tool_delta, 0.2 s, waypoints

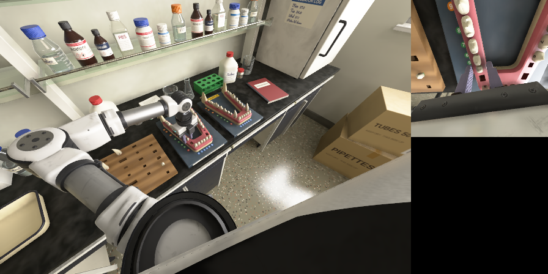R -90 544 410, 0 100 0, 68 0 74, 30. Base. Camera 610, 0 79 61, 100 0 0

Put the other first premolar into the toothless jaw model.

R500500482500500499500 B500500500
